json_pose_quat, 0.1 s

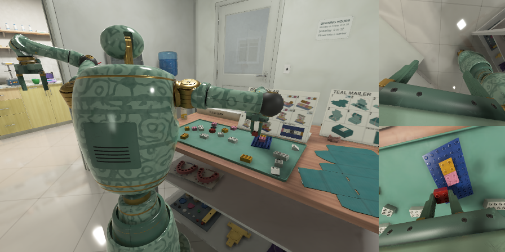R 309 -596 68, 0 -1 -100, -57 -82 1, 30. L 251 580 335, 0 0 -100, 0 -100 0, 110. Base. Camera -642 -295 453, 94 7 -34, 7 -100 -2
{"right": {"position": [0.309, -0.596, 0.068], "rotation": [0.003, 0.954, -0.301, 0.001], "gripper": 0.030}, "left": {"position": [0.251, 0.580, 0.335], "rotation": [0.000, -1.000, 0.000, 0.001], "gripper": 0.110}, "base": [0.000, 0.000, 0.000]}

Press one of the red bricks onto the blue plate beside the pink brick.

{"right": {"position": [0.288, -0.618, 0.067], "rotation": [0.003, 0.971, -0.238, 0.001], "gripper": 0.020}}
